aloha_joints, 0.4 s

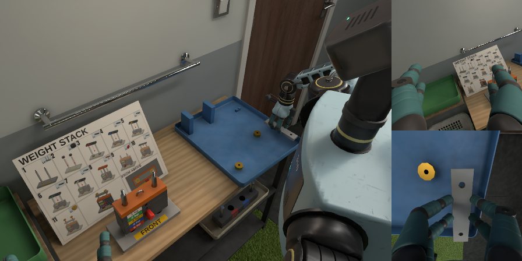R joints 75 124 -115 109 -94 51 -79, 159 -572 62, 0 0 -100, -45 -89 0, 25, tips 19 -13 130, 19 29 131, -19 29 131, -19 -13 130. L joints 4 19 45 129 -89 83 -142, 443 320 417, 77 -63 -7, -62 -72 -32, 112, tips 19 66 131, 19 -66 131, -19 -66 131, -19 66 131. Torso joints 683. Base. Camera 190 451 871, 24 -71 -66, -94 -34 3
[0.073, 0.340, 0.786, 2.248, -1.557, 1.444, -2.486, 1.00, 0.019, 0.066, 0.131, 0.019, -0.066, 0.131, -0.019, -0.066, 0.131, -0.019, 0.066, 0.131, 1.303, 2.165, -2.012, 1.894, -1.641, 0.892, -1.387, 0.23, 0.019, -0.013, 0.130, 0.019, 0.029, 0.131, -0.019, 0.029, 0.131, -0.019, -0.013, 0.130, 0.683, 0.000, 0.000, 0.000]

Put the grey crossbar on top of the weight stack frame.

[0.071, 0.339, 0.787, 2.246, -1.557, 1.444, -2.488, 1.00, 0.019, 0.066, 0.131, 0.019, -0.066, 0.131, -0.019, -0.066, 0.131, -0.019, 0.066, 0.131, 1.284, 2.213, -1.931, 1.932, -1.615, 0.959, -1.405, 0.09, 0.019, 0.011, 0.117, 0.019, -0.010, 0.113, -0.019, -0.009, 0.113, -0.019, 0.022, 0.107, 0.683, 0.000, 0.000, 0.000]
